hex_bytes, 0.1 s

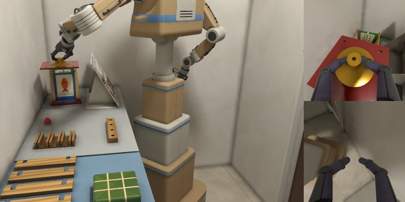R 177 550 1867, -32 91 25, 37 -12 92, 21, tips 0 -19 146, 0 19 147. L -486 267 1458, -47 65 60, 79 0 62, 27, tips 0 22 145, 0 -22 146. Base. Camera 1341, 1 32 95, 100 -2 0

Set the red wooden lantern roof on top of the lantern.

800800800800800800D578008008008008008008FA86B89C8158167FBE72800800800800800800800800800
